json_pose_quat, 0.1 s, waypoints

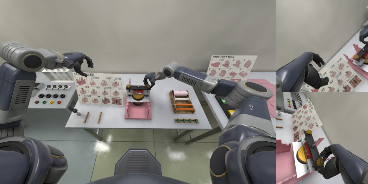R 570 -79 992, -3 4 -100, 75 67 0, 20, tips 14 30 123, 23 65 124, 5 63 124, -10 42 56, -22 42 51. L 503 269 1193, 25 -7 -97, -93 25 -26, 42, tips 16 -18 124, 24 -75 125, 6 -76 125, -10 -40 66, -21 -39 60. Base. Head 0 52. Camera 109 0 1510, 61 0 -79, 0 -100 0
{"right": {"position": [0.570, -0.079, 0.992], "rotation": [0.022, -0.409, -0.912, -0.012], "gripper": 0.020, "thumb": [0.014, 0.030, 0.123], "index": [0.023, 0.065, 0.124], "middle": [0.005, 0.063, 0.124], "ring": [-0.010, 0.042, 0.056], "little": [-0.022, 0.042, 0.051]}, "left": {"position": [0.503, 0.269, 1.193], "rotation": [0.079, -0.605, 0.786, -0.104], "gripper": 0.042, "thumb": [0.016, -0.018, 0.124], "index": [0.024, -0.075, 0.125], "middle": [0.006, -0.076, 0.125], "ring": [-0.010, -0.040, 0.066], "little": [-0.021, -0.039, 0.060]}, "base": [0.000, 0.000, 0.000], "head": [0.000, 0.908]}

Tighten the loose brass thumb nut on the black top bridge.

{"right": {"position": [0.570, -0.079, 0.993], "rotation": [0.021, -0.517, -0.856, -0.014], "gripper": 0.005, "thumb": [0.018, 0.058, 0.112], "index": [0.021, 0.051, 0.119], "middle": [0.005, 0.050, 0.118], "little": [-0.021, 0.041, 0.051]}, "left": {"position": [0.503, 0.270, 1.193], "rotation": [0.079, -0.603, 0.787, -0.103], "thumb": [0.015, -0.018, 0.124], "middle": [0.006, -0.075, 0.125]}, "base": [0.000, 0.001, 0.000], "head": [-0.003, 0.906]}
